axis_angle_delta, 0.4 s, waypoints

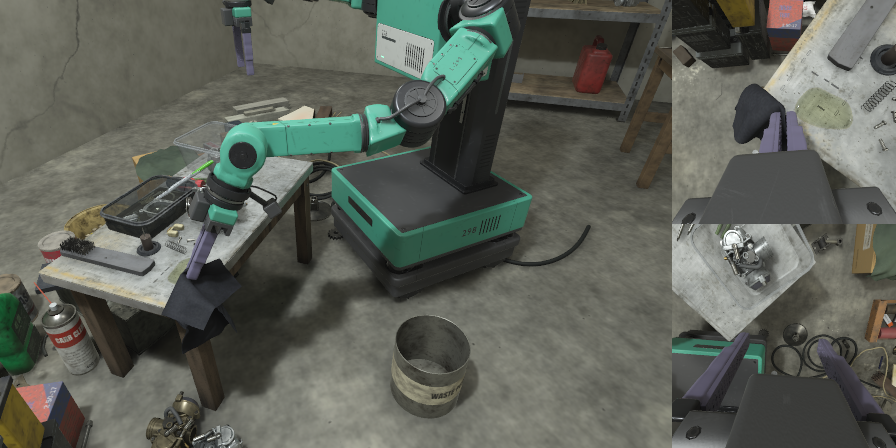R 426 -258 552, 0 0 -100, 0 -100 0, 80. L 682 257 364, 50 -1 -87, -7 -100 -3, 6. Camera 699 851 834, -36 -74 -57, -90 43 0

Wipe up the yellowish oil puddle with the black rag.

right position: 0.0 0.0 0.0; rotation: 0.99 0.13 0.07 0.1
left position: 0.6 -2.4 -0.8; rotation: 0.35 -0.89 -0.29 0.2; gripper: 0.7
